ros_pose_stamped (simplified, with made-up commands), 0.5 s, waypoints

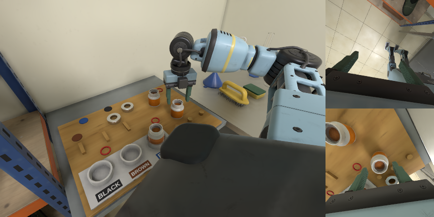R 360 -510 97, -1 0 -100, -70 -71 0, 66. L 261 345 294, 0 0 -100, 0 -100 0, 110. Base. Head -56 40. Camera 141 -71 454, 43 -64 -64, -83 -55 0
right_pose: {position: {x: 0.3601, y: -0.5098, z: 0.0974}, orientation: {x: 0.925, y: -0.379, z: -0.003, w: 0.001}}
right_gripper: {position: 0.0665}
left_pose: {position: {x: 0.2610, y: 0.3446, z: 0.2941}, orientation: {x: -1.000, y: 0.000, z: 0.000, w: 0.000}}
left_gripper: {position: 0.1100}
base: {forward: 0.0000, left: 0.0000, turn_left: 0.000}
head: {pan: -0.983, tilt: 0.693}

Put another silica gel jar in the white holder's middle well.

right_pose: {position: {x: 0.3600, y: -0.5102, z: 0.0798}, orientation: {x: 0.925, y: -0.379, z: -0.003, w: 0.001}}
left_pose: {position: {x: 0.2610, y: 0.3445, z: 0.2941}, orientation: {x: -1.000, y: 0.000, z: 0.000, w: 0.000}}
base: {forward: -0.0001, left: 0.0000, turn_left: 0.000}
